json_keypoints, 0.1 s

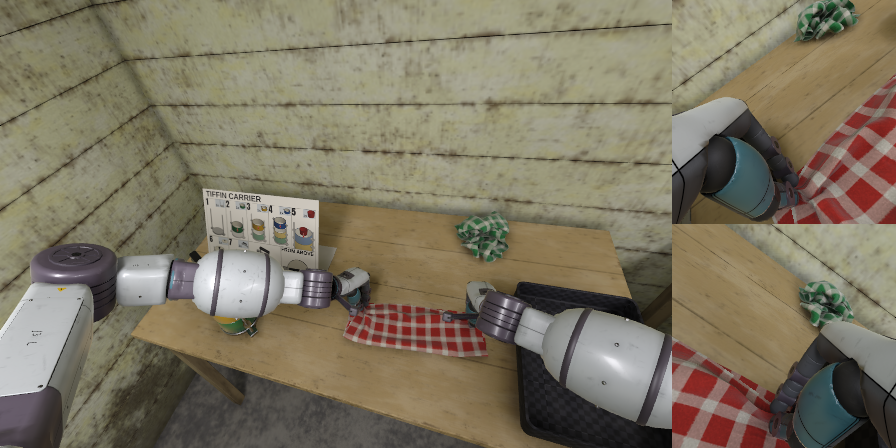R 647 -194 29, 0 1 -100, 100 -5 0, 0, tips 23 43 152, 29 62 154, 6 56 151. L 655 111 28, -1 -7 -100, -95 30 -1, 0, tips 23 -48 154, 31 -66 156, 7 -63 154. Base. Camera 176 -51 858, 67 26 -70, 22 -96 -15
{"right": {"points": [647.1, -195.2, 149.5, 636.8, -194.0, 29.5, 656.8, -195.0, 29.5], "thumb": [22.7, 43.1, 151.7], "index": [29.1, 61.5, 154.2], "middle": [5.8, 56.2, 150.6]}, "left": {"points": [655.5, 118.8, 147.7, 645.2, 113.6, 27.8, 664.3, 107.5, 28.1], "thumb": [22.8, -48.3, 153.8], "index": [31.1, -66.0, 155.7], "middle": [6.7, -63.1, 154.1]}, "base": [0.0, 0.0, 0.000]}

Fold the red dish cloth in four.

{"right": {"points": [652.1, -194.9, 154.5, 620.7, -192.6, 34.6, 682.9, -195.9, 34.4], "thumb": [21.7, 22.1, 153.7], "index": [30.1, 95.5, 156.2], "middle": [5.8, 88.2, 154.6]}, "left": {"points": [660.6, 118.0, 151.7, 637.2, 117.1, 31.6, 682.5, 102.6, 32.3], "thumb": [21.8, -30.3, 152.8], "index": [30.1, -86.0, 154.7], "middle": [5.7, -81.1, 154.1]}, "base": [0.1, 0.0, 0.000]}
